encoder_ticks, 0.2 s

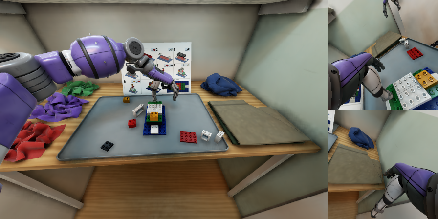R joints 132 78 -75 116 -106 83 -134, 513 -335 166, 0 0 -100, 99 -14 0, 96, tips 15 -12 123, 21 106 124, 4 106 125, -13 107 122. L joints 132 51 -92 83 119 -61 -41, 599 176 93, 2 -5 -100, -38 92 -5, 72, tips 15 -3 124, 24 -90 126, 6 -90 125, -10 -41 64. Torso joints 276. Base. Head 21 39. Camera 205 30 368, 72 27 -63, 35 -94 0
3553,2932,1200,3373,846,2993,521,96,15,-12,123,21,106,124,4,106,125,-13,107,122,3544,2628,1002,2994,3397,1354,1577,72,15,-3,124,24,-90,126,6,-90,125,-10,-41,64,276,0,0,2048,2283,2496

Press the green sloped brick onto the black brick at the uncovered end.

3552,2931,1199,3372,846,2993,521,96,15,-12,123,21,106,124,4,106,125,-13,107,122,3527,2629,1002,2996,3391,1368,1570,71,15,-3,124,24,-90,126,6,-90,125,-10,-41,66,276,0,0,2048,2283,2496
